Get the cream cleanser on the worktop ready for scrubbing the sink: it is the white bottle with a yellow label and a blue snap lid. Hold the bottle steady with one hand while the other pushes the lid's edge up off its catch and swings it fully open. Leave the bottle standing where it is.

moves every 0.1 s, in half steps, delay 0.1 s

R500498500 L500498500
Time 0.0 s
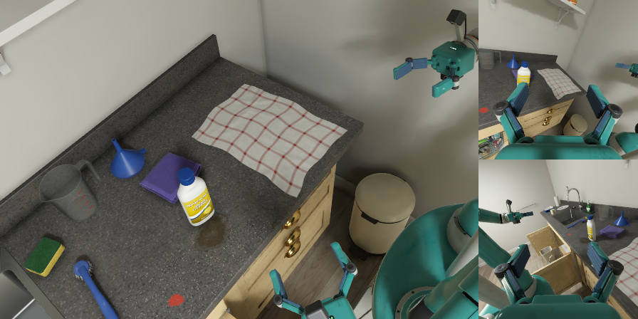C552 R573651410414507450453525585096e665631383 L507654317473507596592474528096e577625301

L492506510498498501500
L479520524498496501500
L466536541498492504500
L453550554494488506500
L446556562494486506500
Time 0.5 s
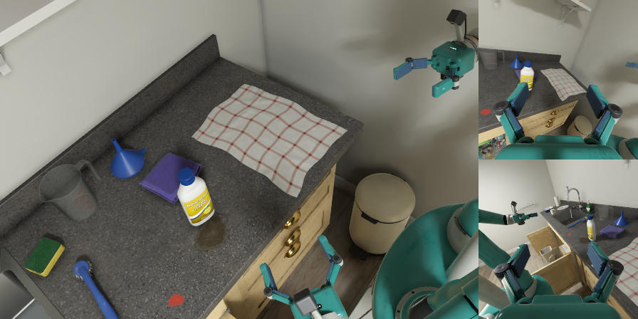C552 R573651410414507450453525585096e665631383 L500662325468508594592478533096e579626294

L444558563494486506500
L444560563494484506500
L444560563494484506500
L446560562492484507500
L444560563492486507500
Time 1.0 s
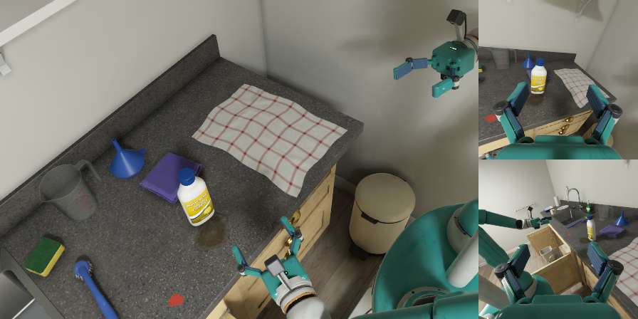C552 R573651410414507450453525585096e665631383 L487677341457510589588484545096e571628284

L444558563493486504500
L444560563493486504500
L447560564494486506500
L445560565492484507500
L444560563492484507500
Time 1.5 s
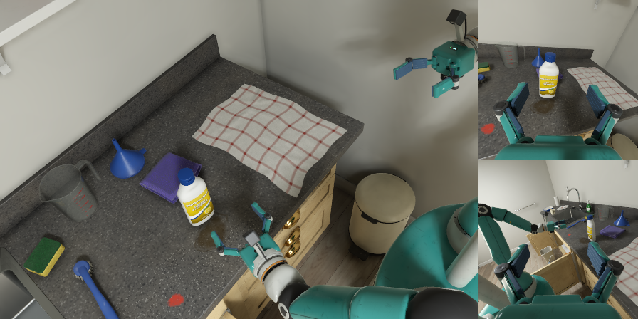C552 R573651410414507450453525585096e665631383 L472693359445513583583491556096e547631283

L444558563494486506500
L450552557494486506500
L459544548496488505500
L469532534498492504500
L478522522498494504500
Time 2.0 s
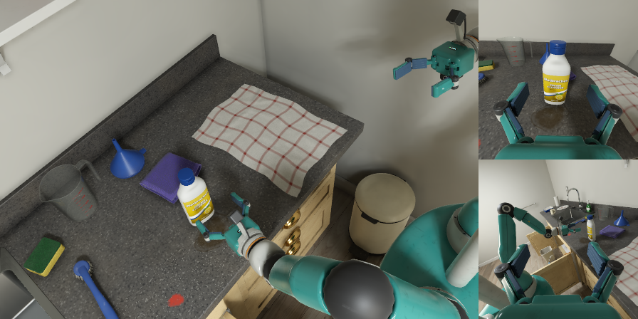C552 R573652410414507450453526585096e665631383 L459708374436514575576498565096e524640297

L487510513
L494502506
L498500501500498500500
hold
hold
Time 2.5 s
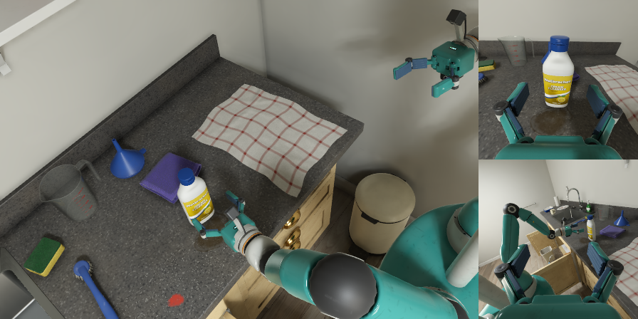C552 R573652410414507450453525585096e665631383 L456710377433514573574500567096e519643301

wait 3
L502496499
hold
L500496500
hold
hold
L483508515500504500500
L466518532500508500500
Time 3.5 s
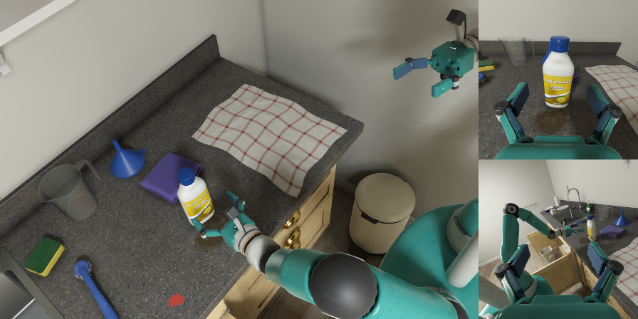C552 R573652410414507450453525585096e665631383 L456710377434514574574500567096e518644302

L455526545500510500500
L452524549500510500500
L459518548
L469510542
L477506532
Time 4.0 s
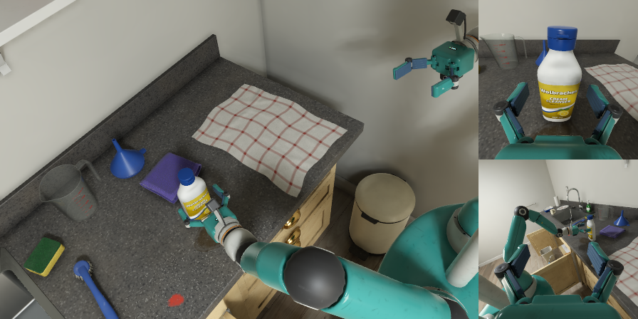C552 R573652410414507450453526585096e665631383 L445716388439514578579500561096e510652309

L481502523
L489500513
hold
hold
L500496500500500500471
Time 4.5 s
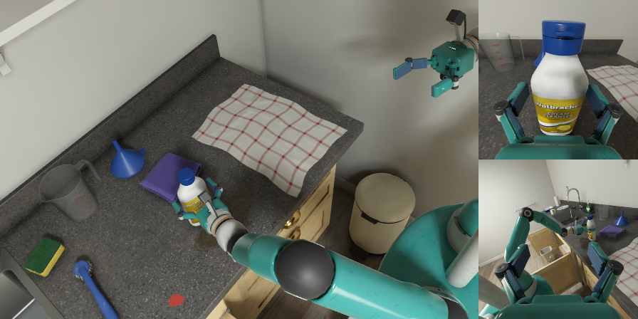C552 R573652410414507450453525585096e665631383 L440718394439514578579500562096e507655313

hold
hold
hold
L502498499
hold
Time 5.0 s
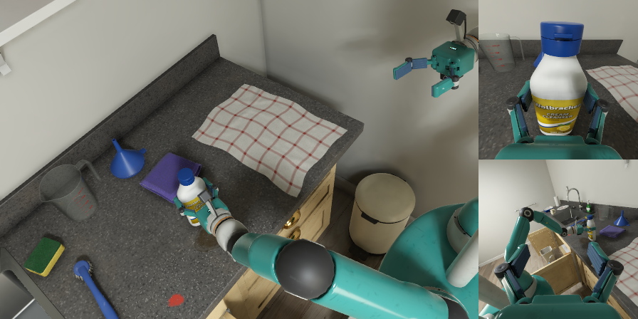C552 R573652410414507450453525585096e665631383 L440717394439514578579500562078e507655313

L501496497
L501486497
L501474497
L500460500
L503458501
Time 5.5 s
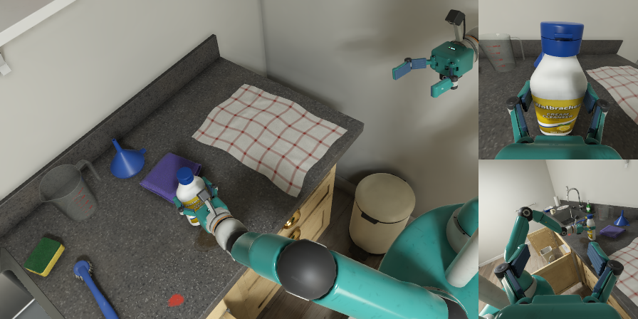C552 R573652410414507450453526585096e665631383 L440715394439515578579499562078e508654312

L502468499
L502480499
hold
hold
hold
hold
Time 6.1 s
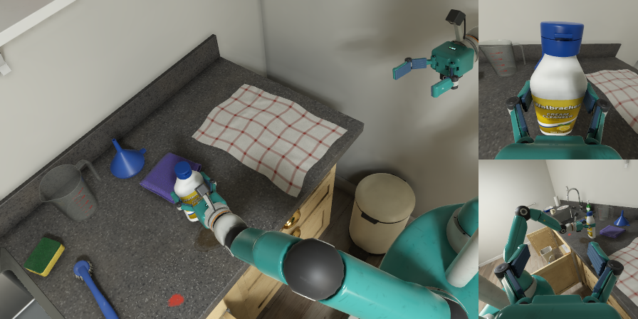C552 R573652410414507450453526585096e665631383 L440710394439514578579500562078e511651311

R480506493 L510494494
R455518487502500499500 L519494489500502500500
R432530480504498500500 L528494484500504500500
R417536477504498500500 L534494480500504500500
R409538475504500500500 L537494480500504500500
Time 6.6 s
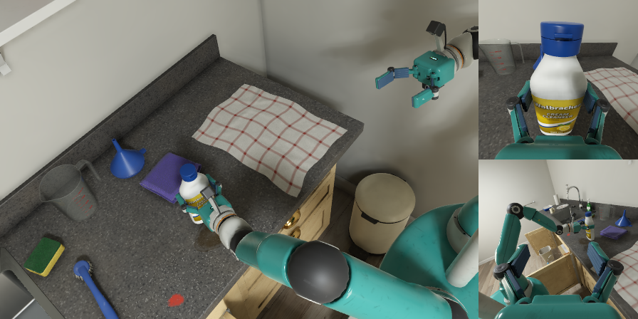C552 R558658407414509449452524584096e661631393 L446710391441515579580500560078e513648308

R407538476504500500500 L537494480501506502500
R407540476504500500500 L536494479501506502500
R407540476504500500500 L536496479500504500500
R407538476504500500500 L537496480500504500500
R407538476504500500500 L537494480500506500500
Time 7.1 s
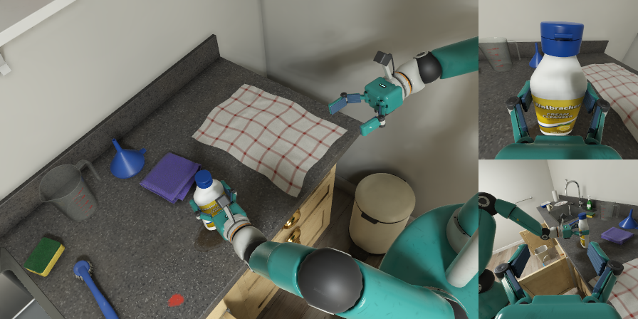C552 R532669400415511448451521585096e643630407 L456710386444514582583500556078e517645304

R407538476504500500500 L537494480500506500500
R407538476504500500500 L536494479501504502500
R407538476504500500500 L531494482501504502500
R407538476504500500500 L527494486500504500500
R407538476504500500500 L518494492
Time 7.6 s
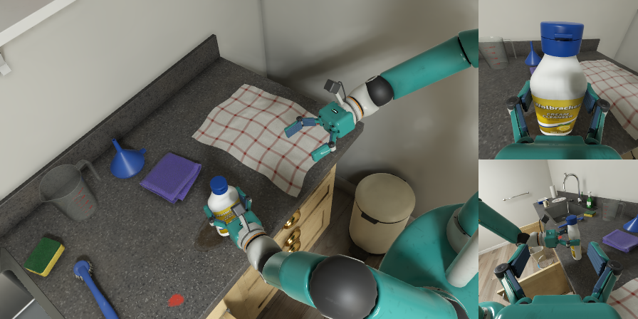C552 R506680394416514448450518585096e617635414 L464710381448514584585500553078e520642299

R407538476504500500500 L512494493500502500500
R405538477504500500500 L506494494
R407538476505500501500 L504496495
R421532480
R437524484503500501500
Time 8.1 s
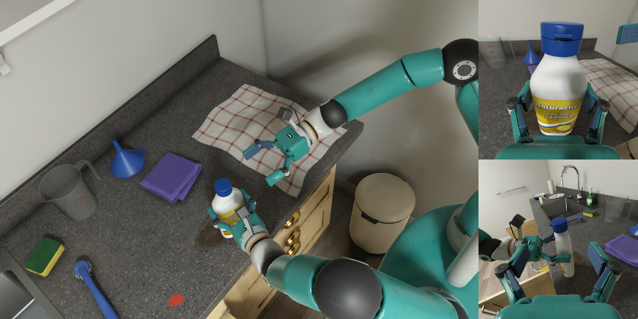C552 R483690388416517448450515585096e596643414 L466710380449515584585500552078e521642299

R456516489
R473510493
R485502495
R494498497
R499496498502500499500
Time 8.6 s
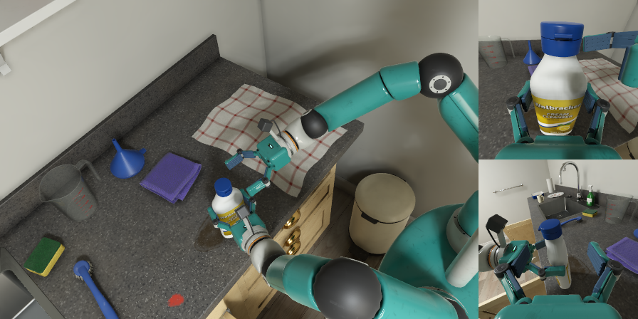C552 R474694386416517448450514585096e586649412 L466710380449515584585500552078e521642299

hold
hold
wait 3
R505494497 L504492500
hold
hold
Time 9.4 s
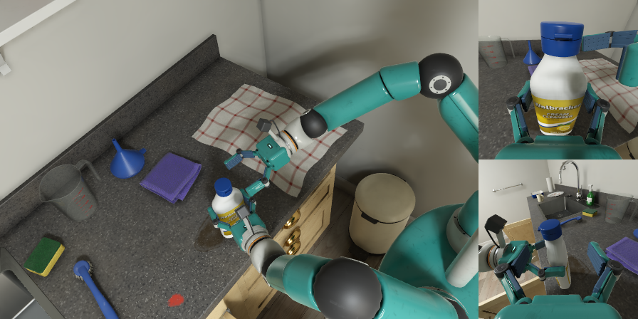C552 R474694386417518448450514585096e586649412 L466710380449515584585500552078e521642299

hold
hold
R485502498
R466506494
R453506488
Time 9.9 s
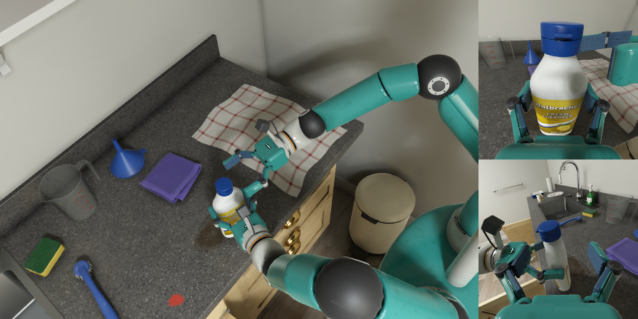C552 R472695385417518448449514585096e585650412 L466710380449515584585500552078e521642299

R452504486
R465500488
R482498492
R494492497
R499488498
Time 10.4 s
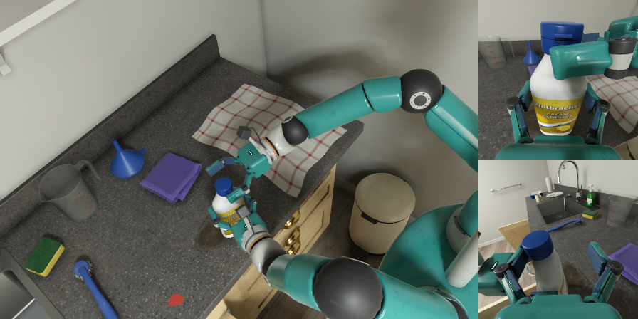C552 R462696383417518448449514585096e577656409 L466710380449515584585500552078e521642299

R502484499
R502480499
R502476499
R501474502
R500470504
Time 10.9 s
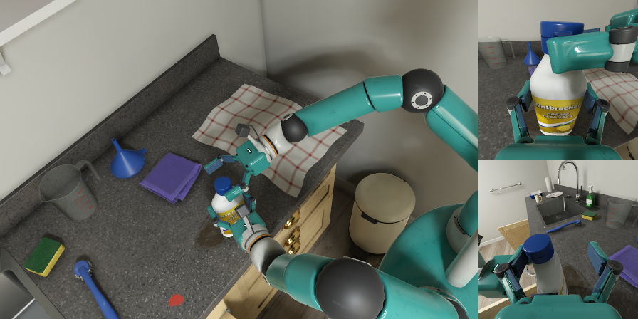C552 R461692383417518448449513585096e577656408 L466710380449515584585500552078e522641298

R499482505
R494478510
R491476517
R487478526
R483484531
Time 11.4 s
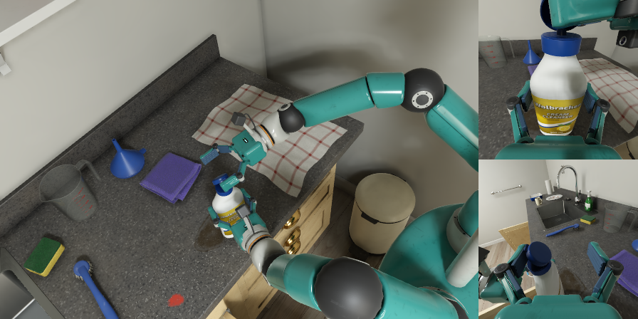C552 R460686386417518448449514585096e577655409 L466710380449515584585500552078e521642299

R479488536
R477492537
R480496533
R486496524
R492496514
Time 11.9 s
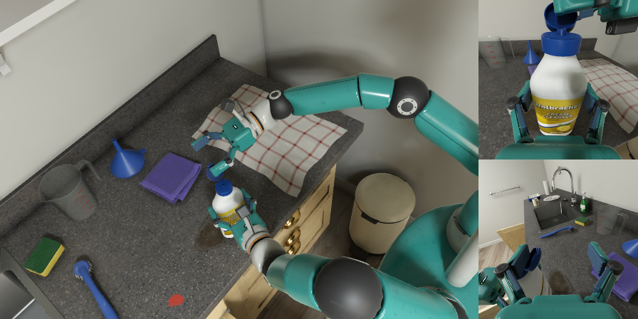C552 R454685396417518448449514585096e572663411 L466710380449515584585500552078e521642299

R497496506
R499496503
hold
hold
hold
R511484498
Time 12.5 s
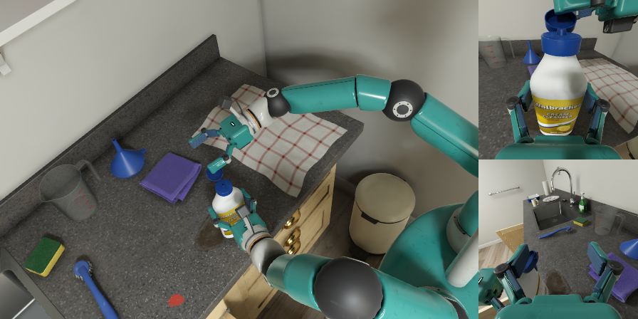C552 R452685397417518448449514585096e571665412 L466710380449515584585500552078e521642299

R522470501 L500494500
R547462509 L490494506500498500500
R572464520 L471494515500496500500
R587468530 L447494529500492500500
R590474530 L427496541501490502500
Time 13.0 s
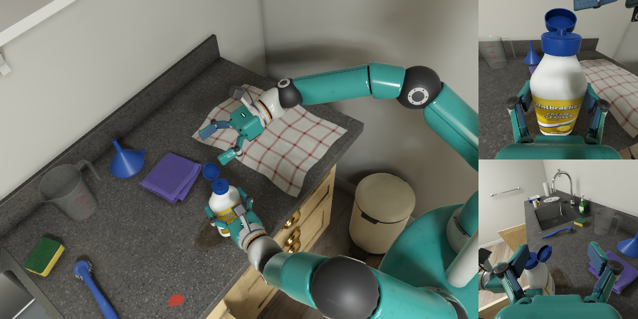C552 R462679400416518448450514585096e580656414 L463710382447515584585500553078e520643300

R579480528 L417498544501488502500
R566484521 L422502541500488500500
R548488514 L443512529500492500500
R531490509 L465522519501494502500
R518494503 L482524506
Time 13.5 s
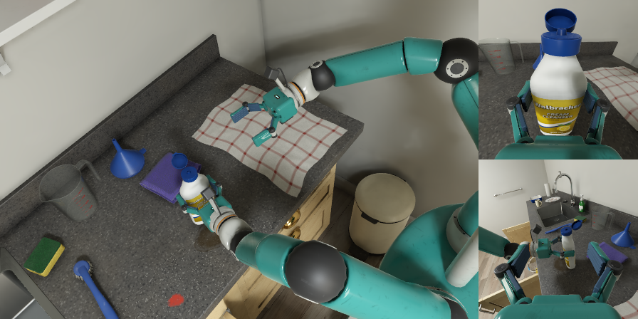C552 R481674407416518448450514585096e597645418 L443712393440515579580500560078e511651310

R510496501 L496518500
L502514496
L502508499
L500504500
hold
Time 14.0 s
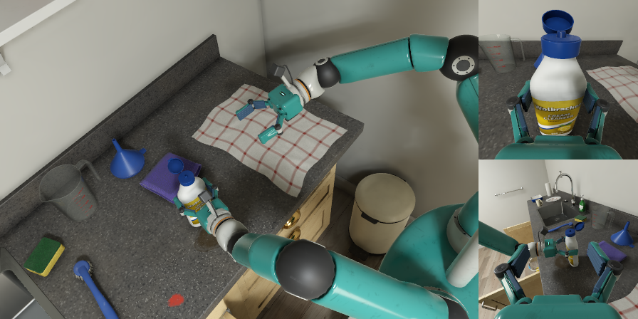C552 R483674408417518448450514585096e598644418 L440717394439514578579500562078e507655313

hold
L502494499
hold
hold
hold
L502498499500500500518
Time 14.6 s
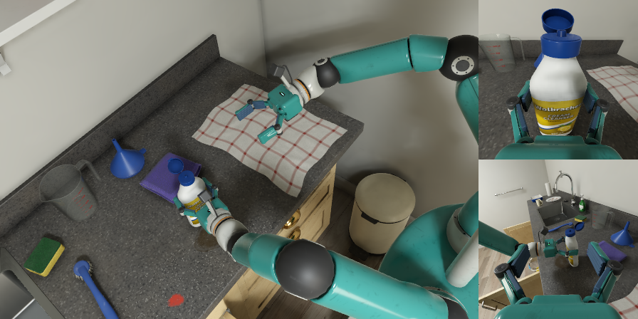C552 R483674408417518448450514585096e598644418 L440717394439514578579500562078e507655313

L502502496
L512500486
L521494473
L533486457
L541480448
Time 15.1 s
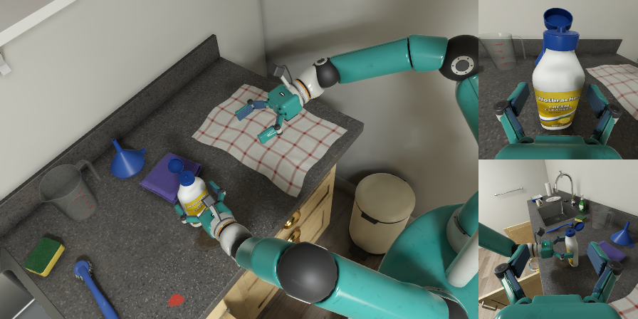C552 R483674408417518448449514585096e598644418 L445717389439514578579500562096e510652309

L545470446
L543462447
R502496499 L536460455
L528464465
L517474478
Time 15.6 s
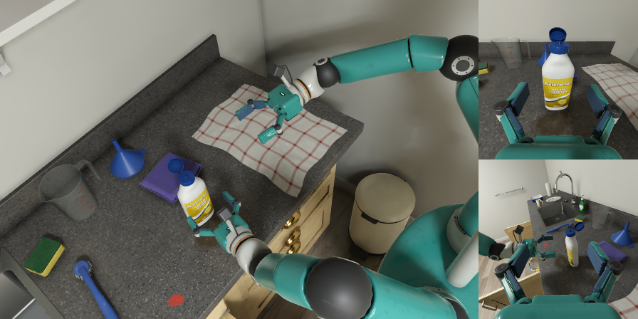C552 R483674408417518448449514585096e598644418 L455708376439514578579500562096e520643298

L510486489
L502494496
hold
hold
L502496499
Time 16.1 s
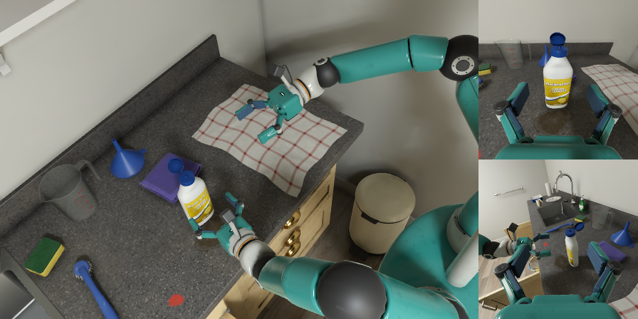C552 R483674408417518448450514585096e598644418 L456707374439514578579500562096e522641297

hold
hold
hold
hold
hold
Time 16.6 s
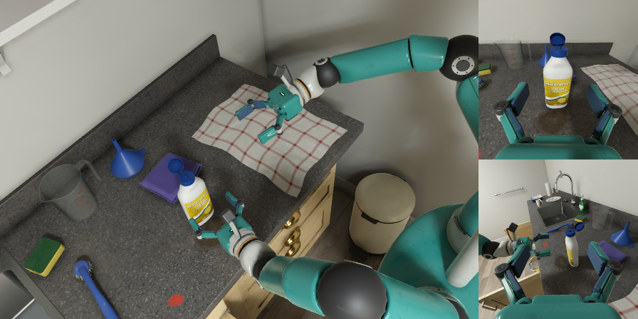C552 R483674408417518448450514585096e598644418 L456706374439514578579500562096e522641297

hold
hold
hold
hold
hold
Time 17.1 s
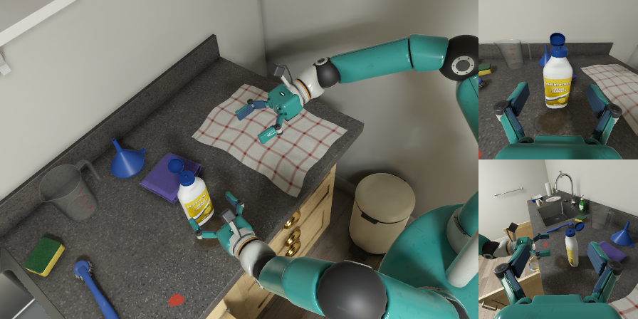C552 R483674408417518448450514585096e598644418 L456706374439514578579500562096e522641297

done
